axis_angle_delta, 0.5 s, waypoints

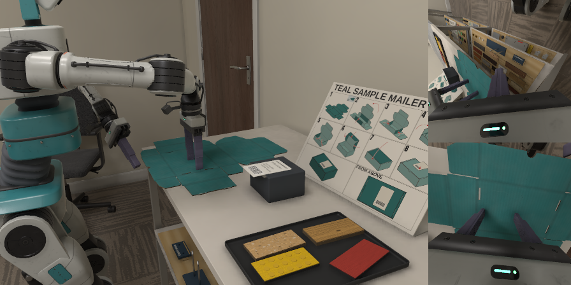R 480 -63 15, 0 0 -100, 1 100 0, 84. L 301 79 -12, 29 -65 -70, -29 64 -71, 0. Base. Camera 146 -1130 462, 34 88 -33, 93 -37 -5

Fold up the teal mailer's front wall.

right position: 0.0 -0.1 -1.0; rotation: 0.60 0.78 0.15 0.3; gripper: 8.4
left position: 0.2 0.0 0.0; rotation: 0.97 0.22 -0.07 0.2
base: -0.1 0.0 0.0
